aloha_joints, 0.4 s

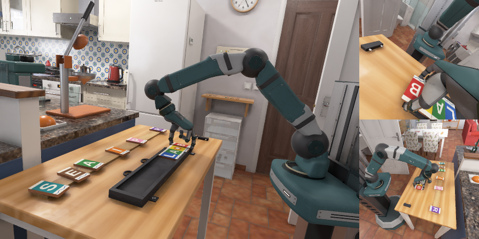R joints 7 37 80 101 -167, 500 -76 23, -4 -13 -99, -96 29 0, 49, tips 15 2 125, 15 87 125, 6 45 63. Torso joints 480. Camera 512 761 308, 1 -98 -22, -99 -3 10
[0.121, 0.639, 1.401, 1.763, -2.917, 0.51, 0.015, 0.002, 0.125, 0.015, 0.087, 0.125, 0.006, 0.045, 0.063, 0.480]

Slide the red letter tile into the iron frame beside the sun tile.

[0.070, 0.658, 1.376, 1.774, -2.854, 0.35, 0.015, 0.013, 0.125, 0.016, 0.077, 0.125, 0.006, 0.045, 0.063, 0.480]
